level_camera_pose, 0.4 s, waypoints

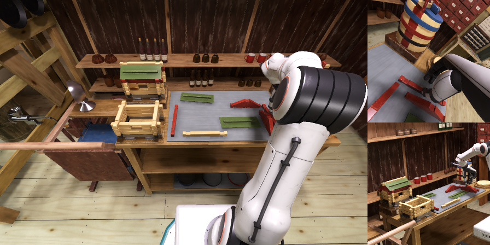R 495 558 599, 0 100 0, 100 0 8, 25, tips 21 43 177, 34 90 178, 9 89 178, -14 57 94, -30 55 85. Base. Camera 634, 0 74 67, 100 0 0
R624640400500600500600500508025t500500500i500500500m500500500r500500500l500500500 B500500500

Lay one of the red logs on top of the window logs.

R623646400500600500600500508026t500499500l501500500
